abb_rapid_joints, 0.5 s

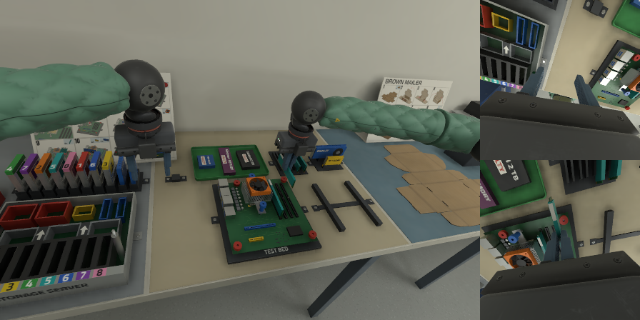R joints 89 40 -90 113 -92 90 -107, 703 -99 909, 1 0 -100, -1 -100 0, 5. L joints 110 63 -106 124 98 -87 -115, 632 302 984, 0 0 -100, 11 -99 0, 60. Torso joints 585. Base. Camera 208 247 1380, 72 -27 -64, -23 -96 14
T_ROB_R: MoveAbsJ [88.6,40.4,-89.6,112.9,-92.0,89.8,-107.0], vmax, fine, tool0;
T_ROB_R: g_MoveTo 5.3;
T_ROB_L: MoveAbsJ [110.3,63.2,-106.2,123.6,98.3,-86.5,-115.0], vmax, fine, tool0;
T_ROB_L: g_MoveTo 60.4;
Set_torso [585.1];
Set_base [0.0,0.0,0.0];

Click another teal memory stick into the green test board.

T_ROB_R: MoveAbsJ [86.3,38.8,-90.1,120.4,-94.3,88.9,-98.3], vmax, fine, tool0;
T_ROB_R: g_MoveTo 0.3;
T_ROB_L: MoveAbsJ [110.3,63.1,-106.2,123.5,98.3,-86.5,-115.0], vmax, fine, tool0;
Set_base [0.0,-0.1,0.0];
